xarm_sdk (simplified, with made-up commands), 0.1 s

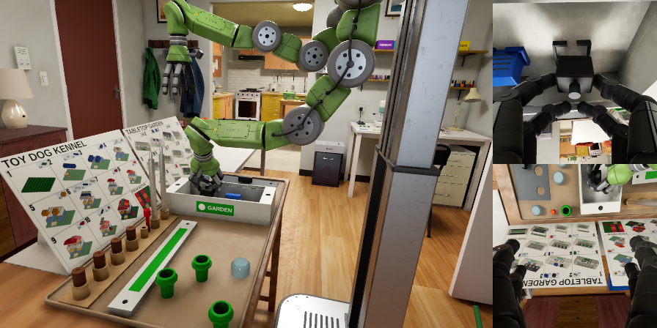R 635 -40 402, 0 0 -100, 0 100 0, 126, tips 18 -74 147, 18 74 147, -18 74 147, -18 -74 147. L 501 28 78, 10 -49 -86, 100 4 9, 38, tips 18 26 147, 18 -27 147, -18 -12 143, -18 11 142. Base. Camera 140 927 453, 23 -93 -29, -97 -25 3
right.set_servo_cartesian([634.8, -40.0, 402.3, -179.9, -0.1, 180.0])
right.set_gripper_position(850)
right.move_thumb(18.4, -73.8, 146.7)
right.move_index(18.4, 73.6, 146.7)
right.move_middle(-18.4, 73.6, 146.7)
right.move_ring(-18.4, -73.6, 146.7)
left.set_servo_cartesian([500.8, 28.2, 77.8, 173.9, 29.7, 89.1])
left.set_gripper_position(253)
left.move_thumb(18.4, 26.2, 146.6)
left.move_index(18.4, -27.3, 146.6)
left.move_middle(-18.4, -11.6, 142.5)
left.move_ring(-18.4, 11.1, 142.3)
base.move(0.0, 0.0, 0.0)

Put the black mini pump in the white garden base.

right.set_servo_cartesian([635.2, -40.3, 402.2, -179.9, 0.0, 180.0])
left.set_servo_cartesian([500.6, 29.2, 66.3, 172.8, 30.5, 88.6])
left.set_gripper_position(151)
left.move_thumb(18.4, 18.7, 144.7)
left.move_index(18.4, -16.3, 143.6)
left.move_middle(-18.4, -16.7, 144.6)
left.move_ring(-18.4, 16.2, 144.4)
base.move(-0.2, 0.0, 0.0)
